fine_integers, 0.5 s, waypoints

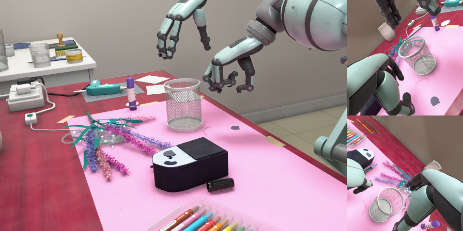R 439 -326 184, 0 0 -100, 100 0 0, 96, tips 15 -12 123, 21 106 124, 4 106 125, -13 107 122. L 424 -201 94, 4 -1 -100, -82 57 -4, 18, tips 17 -24 107, 17 -71 108, 6 -43 74, -10 -40 66. Camera 975 410 350, -51 -79 -34, -82 57 -7
43895,-32612,18375,22169,22255,-20,9600,1492,-1202,12307,2112,10563,12425,394,10632,12533,-1256,10667,12163,42435,-20100,9353,-14354,27571,-496,1820,1698,-2367,10680,1703,-7061,10790,623,-4313,7441,-991,-4031,6594

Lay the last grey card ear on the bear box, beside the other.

43866,-32594,18304,22173,22260,-14,9600,1492,-1201,12307,2112,10563,12425,394,10632,12533,-1256,10667,12163,39600,-21130,5639,-12895,28331,-553,1872,1699,-2334,10698,1702,-7012,10784,625,-4315,7453,-990,-4031,6604
